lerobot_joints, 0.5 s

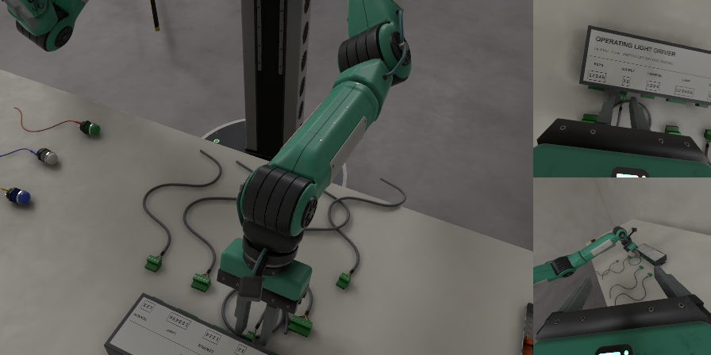R joints 40 26 -10 118 -105 77 -4, 593 -124 321, 45 84 -31, 85 -51 -15, 110. L joints 67 13 -39 38 -140 76 3, 878 258 35, 35 -6 -94, -16 -99 0, 26. Torso joints 638. Camera 1200 374 695, -66 -20 -72, -29 96 0
{"right_j1.pos": 40.3, "right_j2.pos": 25.7, "right_j3.pos": -10.0, "right_j4.pos": 118.4, "right_j5.pos": -104.5, "right_j6.pos": 77.1, "right_j7.pos": -3.6, "right_grip.pos": 100, "left_j1.pos": 66.8, "left_j2.pos": 13.4, "left_j3.pos": -38.7, "left_j4.pos": 38.4, "left_j5.pos": -140.3, "left_j6.pos": 75.6, "left_j7.pos": 2.6, "left_grip.pos": 24, "t1.pos": 637.8}

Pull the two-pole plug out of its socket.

{"right_j1.pos": 40.3, "right_j2.pos": 25.7, "right_j3.pos": -10.0, "right_j4.pos": 118.4, "right_j5.pos": -104.5, "right_j6.pos": 77.1, "right_j7.pos": -3.6, "right_grip.pos": 100, "left_j1.pos": 66.4, "left_j2.pos": 13.6, "left_j3.pos": -38.8, "left_j4.pos": 39.3, "left_j5.pos": -140.5, "left_j6.pos": 75.4, "left_j7.pos": 3.0, "left_grip.pos": 0, "t1.pos": 637.8}
